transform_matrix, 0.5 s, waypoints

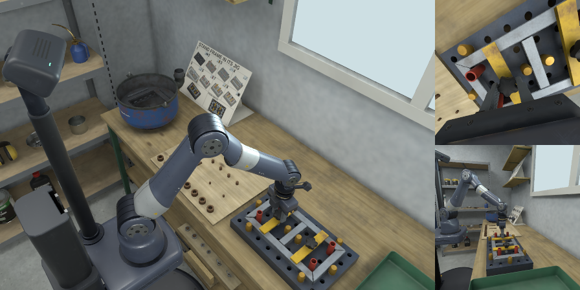R 506 -209 102, 0 0 -100, -17 -99 0, 38. Base. Camera -157 -660 1169, 46 56 -68, 78 -63 1
matrix: 0.986 -0.167 0.001 0.506 -0.167 -0.986 0.000 -0.209 0.001 0.000 -1.000 0.102; gripper: 0.038
base: 0.000 0.000 0.000

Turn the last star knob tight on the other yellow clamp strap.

matrix: 0.989 -0.150 -0.001 0.505 -0.150 -0.989 0.000 -0.209 -0.001 0.000 -1.000 0.103; gripper: 0.053
